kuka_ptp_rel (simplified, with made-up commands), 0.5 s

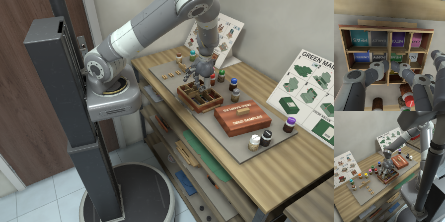R joints 38 49 60 122 -68 50 -60, 493 115 936, -2 11 -99, -22 97 11, 0, tips 0 -11 176, 30 96 176, 0 10 178, -30 94 176. Torso joints 837. Base. Camera 81 -791 1633, 19 73 -65, 96 -27 -3

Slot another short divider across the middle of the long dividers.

PTP_REL {A1 -1.01, A2 0.87, A3 -1.53, A4 -0.02, A5 -1.03, A6 -1.28, A7 1.25}
SET_thumb({thumb_x 0.0, thumb_y -8.3, thumb_z 3.7})
SET_middle({middle_x 0.0, middle_y 13.3, middle_z 6.1})
